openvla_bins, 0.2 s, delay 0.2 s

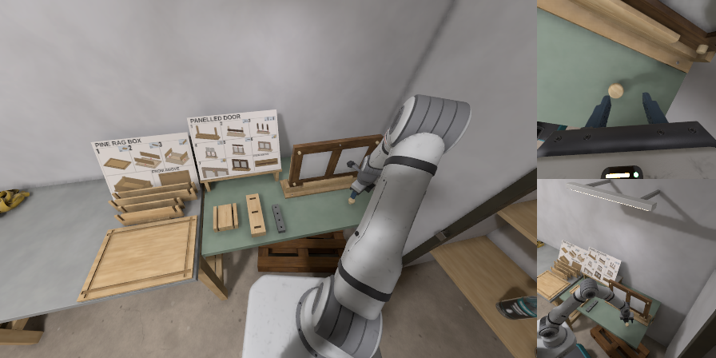R 433 67 874, 14 53 83, 78 -58 24, 52. Base. Camera 766, 0 -68 -73

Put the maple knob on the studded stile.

126 129 128 118 121 132 120 128 128 128
